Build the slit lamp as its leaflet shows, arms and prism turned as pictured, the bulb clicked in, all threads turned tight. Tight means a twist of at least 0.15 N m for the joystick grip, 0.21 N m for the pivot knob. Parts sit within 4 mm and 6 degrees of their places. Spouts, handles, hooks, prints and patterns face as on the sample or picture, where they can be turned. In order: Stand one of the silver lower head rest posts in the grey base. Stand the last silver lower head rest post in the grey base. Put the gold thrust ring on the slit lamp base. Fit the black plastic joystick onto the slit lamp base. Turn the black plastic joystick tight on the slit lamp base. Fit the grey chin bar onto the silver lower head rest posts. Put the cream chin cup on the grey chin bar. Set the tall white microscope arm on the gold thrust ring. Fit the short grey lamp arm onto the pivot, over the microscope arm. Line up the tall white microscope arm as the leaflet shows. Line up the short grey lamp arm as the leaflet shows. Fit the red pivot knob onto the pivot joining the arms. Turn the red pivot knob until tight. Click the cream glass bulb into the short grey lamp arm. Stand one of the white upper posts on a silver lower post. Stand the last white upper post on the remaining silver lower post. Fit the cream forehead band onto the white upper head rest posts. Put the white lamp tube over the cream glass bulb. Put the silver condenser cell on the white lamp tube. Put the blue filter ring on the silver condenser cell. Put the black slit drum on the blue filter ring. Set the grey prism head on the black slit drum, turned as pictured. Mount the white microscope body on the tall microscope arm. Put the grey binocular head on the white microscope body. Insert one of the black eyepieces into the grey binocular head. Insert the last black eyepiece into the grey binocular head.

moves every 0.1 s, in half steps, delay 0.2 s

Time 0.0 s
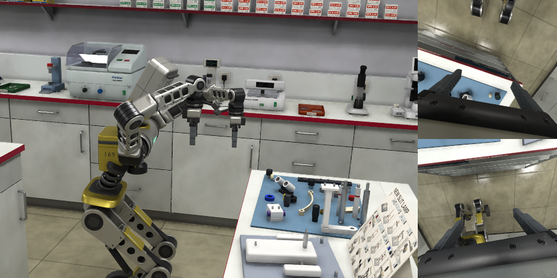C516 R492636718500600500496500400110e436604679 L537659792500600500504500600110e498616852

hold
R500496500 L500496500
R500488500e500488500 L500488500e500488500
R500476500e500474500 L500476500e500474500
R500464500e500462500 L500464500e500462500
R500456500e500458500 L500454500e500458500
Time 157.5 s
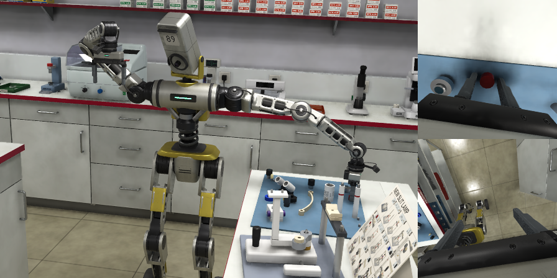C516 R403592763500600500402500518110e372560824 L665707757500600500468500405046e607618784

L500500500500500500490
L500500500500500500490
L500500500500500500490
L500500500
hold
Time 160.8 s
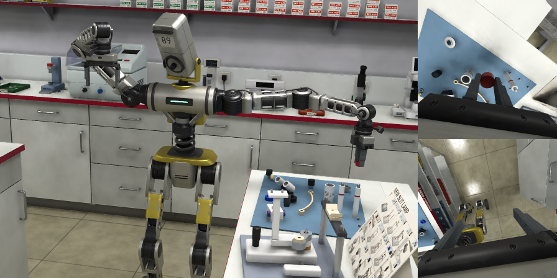C516 R399592737500600500401500517110e367560794 L661661732500600500516500401029e605604775

L500500500 B564500503
L499500502 B561501503
B555501502
B547500502
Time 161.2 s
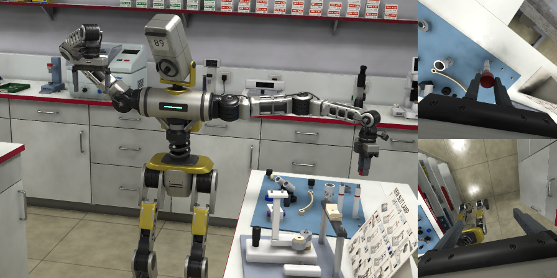C516 R395592708500600500401500516110e362560766 L657661706500600500518500402029e600604748

B537500502
B526500501
B515500500
hold
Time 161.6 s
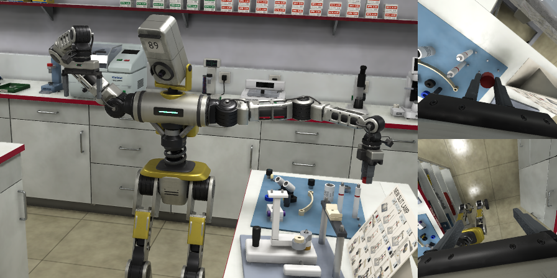C516 R393592689500600500401500515110e360560748 L654661688500600500519500402029e598604732

hold
hold
hold
hold
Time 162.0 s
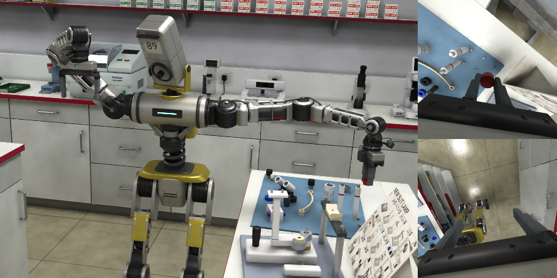C516 R392592687500600500401500516110e359560747 L654661686500600500519500402029e598604731

hold
hold
L485492485499498502500
L468482469497496501500
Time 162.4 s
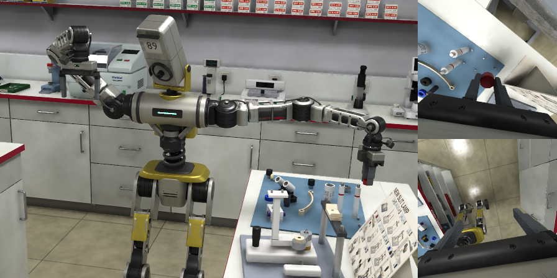C516 R392592687500600500401500516110e359560747 L654661686500600500519500402029e598604731

L451474453497494503500
L438468441496492505500
L432466434496492505500
L431466433498492506500
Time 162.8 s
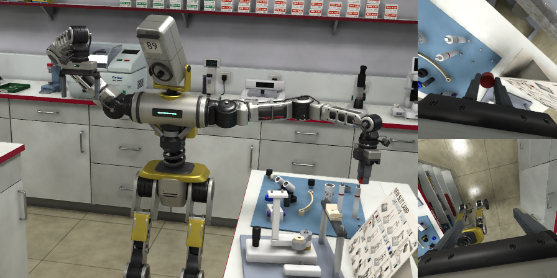C516 R392592687500600500401500516110e359560747 L644656677498600497523498403029e597603732

L430468431498492506500
L428474430498492504500
L428478430499490502500
L428482430499490502500
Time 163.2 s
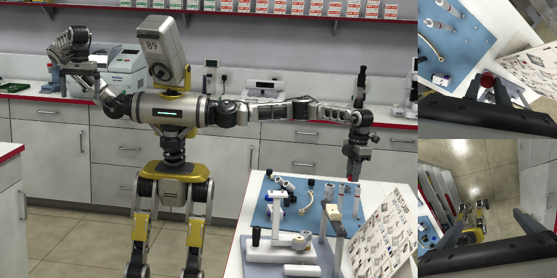C516 R392592687500600500401500516110e359560747 L629649662495600496529497404029e598604727

L426490429499492502500
L427496427499492502500
L429504428500492500500
L430516431500492500500
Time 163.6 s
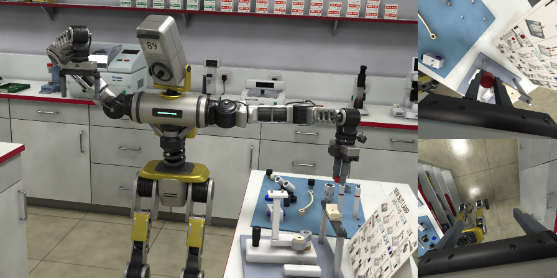C516 R392592687500600500401500516110e359560747 L614647647495600495535497406029e597608717

L432532434503492499500
L437544438503490497500
L442558443503490497500e483520449
L448568449503492497500
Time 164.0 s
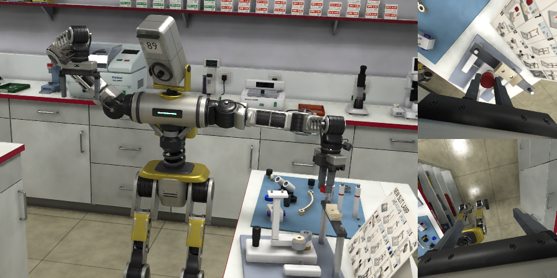C516 R392592687500600500401500516110e359560747 L599653633496600497541499409029e593614705

L455574457503492497500
L463576465503492497500
L477568477503494497500
L488554488
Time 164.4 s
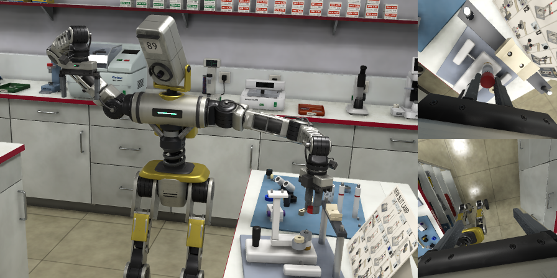C516 R392592687500600500401500516110e359560747 L589668623498600500547500412029e589619696

L495534496501498498500
L498516499
hold
L502500501
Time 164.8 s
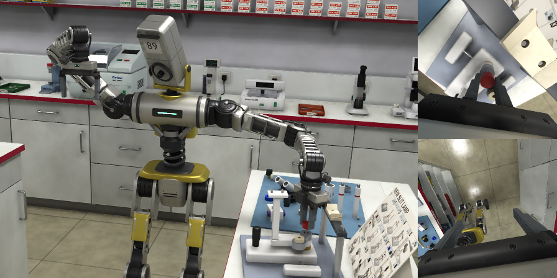C516 R392592687500600500401500516110e359560747 L587677622500600501549501413029e588622694

hold
L500500500
hold
hold
L502502501
L501504503
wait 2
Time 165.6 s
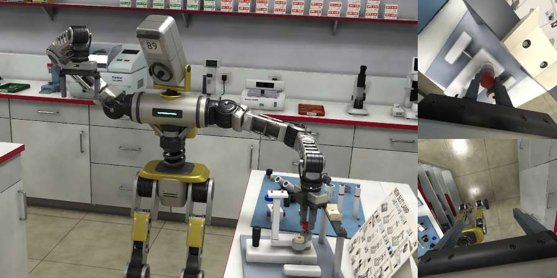C516 R392592687500600500401500516110e359560747 L588677622500600500549500413029e588622694

L500504500499500502500
L500508500
L500508500
L500508500
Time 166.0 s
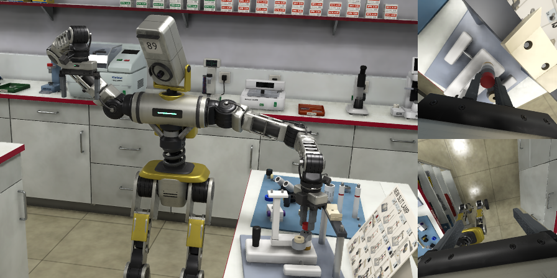C516 R392592687500600500401500516110e359560747 L588678622499600500549500413029e588622694

L500510500
L500512500
L500508500
hold
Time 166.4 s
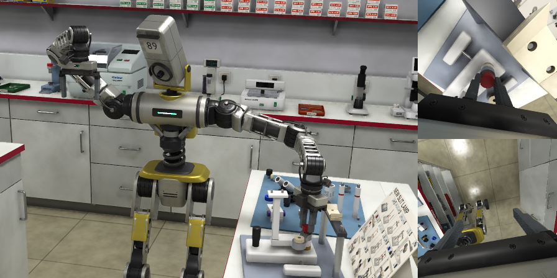C516 R392592687500600500401500516110e359560747 L588680622499600500548501413029e588622694

hold
L500502500500546500500
L500504500500592500500
L500504500498612499500
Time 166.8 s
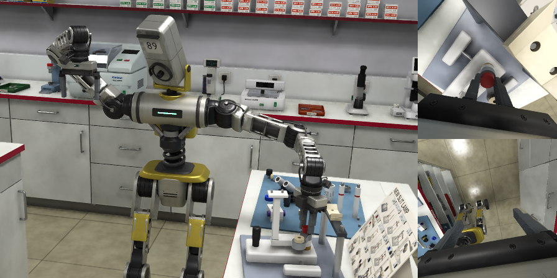C516 R392592687500600500401500516110e359560747 L588680622499600500537501407029e588622694

L500504500498612499500
L501504498500614500500
L501504498500614500500
L501504498497614501500
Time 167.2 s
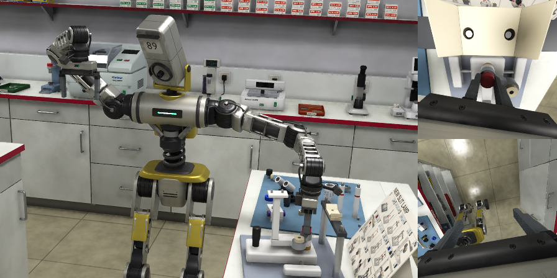C516 R392592687500600500401500516110e359560747 L588680622499600501458500409029e588622694

L501504498497614501500
L501504498499614502500
L499504497499614502500
L499504497499614502500
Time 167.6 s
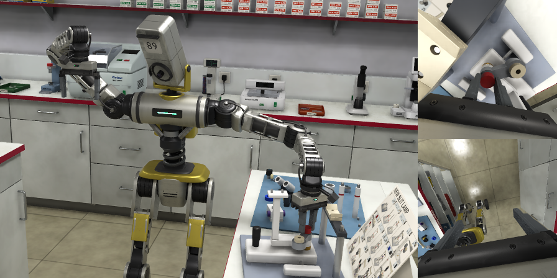C516 R392592687500600500401500516110e359560747 L588680622500600501405500470029e588622694

L499504497499614502500
L499504497499614502500
L499504497499614502500
L499504497499614502500
